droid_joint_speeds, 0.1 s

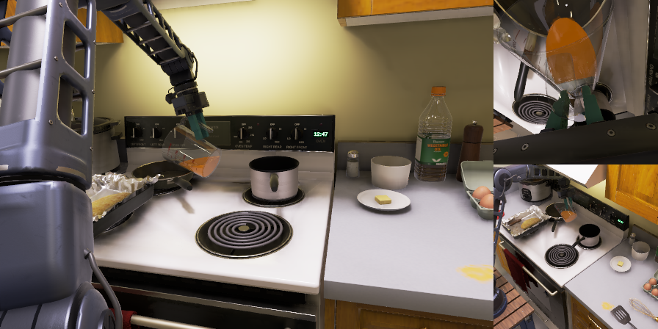R joints -29 35 -20 82 -4 71 112, 902 70 174, -6 -27 -96, 98 -17 -1, 22. Camera -35 -348 394, 91 28 -30, 27 -96 -5

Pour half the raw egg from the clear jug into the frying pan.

[-0.25, 0.19, -0.14, -0.28, -0.34, 0.39, 0.22, 1.00]
